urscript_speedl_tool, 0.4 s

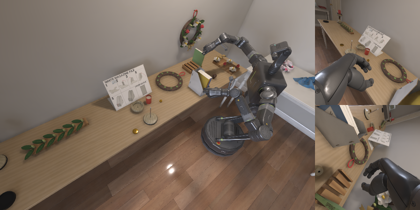R 532 865 1399, -28 84 47, -78 8 -62, 19, tips 15 30 124, 24 64 126, 6 64 125, -10 40 66, -22 39 60. L 438 845 848, -17 62 77, 98 0 22, 24, tips 15 -27 124, 24 -66 126, 7 -67 126, -10 -40 66, -21 -39 59. Base. Camera 1961, 3 78 62, 100 -4 0

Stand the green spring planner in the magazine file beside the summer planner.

speedl(in_tool([-0.143, -0.164, 0.093, -0.08, 0.21, 0.10]), a=5) # right
rq_move(204) # right
set_thumb([0.000, 0.000, 0.000]) # right
set_index([0.000, 0.000, 0.000]) # right
set_middle([0.000, 0.000, 0.000]) # right
set_ring([0.000, 0.000, 0.000]) # right
set_little([0.000, 0.000, 0.000]) # right
speedl(in_tool([0.001, 0.001, 0.000, 0.00, 0.00, 0.00]), a=5) # left
rq_move(190) # left
set_thumb([0.000, 0.000, 0.000]) # left
set_index([0.000, 0.000, 0.000]) # left
set_middle([0.000, 0.000, 0.000]) # left
set_ring([0.000, 0.000, 0.000]) # left
set_little([0.000, 0.000, 0.000]) # left
set_base([0.000, 0.000, 0.000])
